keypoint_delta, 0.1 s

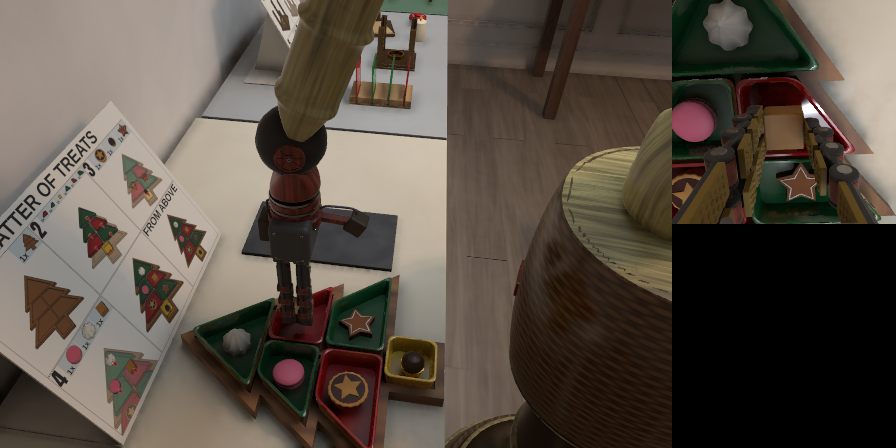R -45 623 555, 1 100 0, 15 0 99, 34. Camera 1481, 1 65 76, 100 -1 0

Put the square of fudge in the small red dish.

R500506500500499504499499495
